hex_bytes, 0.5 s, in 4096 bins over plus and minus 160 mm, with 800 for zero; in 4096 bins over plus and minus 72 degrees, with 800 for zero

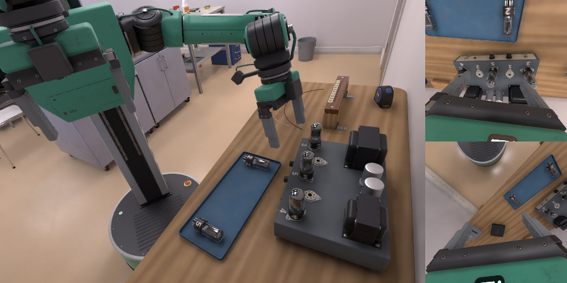R -217 152 305, 0 100 0, 92 0 40, 110. L 118 334 443, 16 96 -24, 68 7 73, 110. Camera 506, -11 60 79, 98 18 0

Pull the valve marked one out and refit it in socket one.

8008008008008008000006FB7AA8167B679A80A000
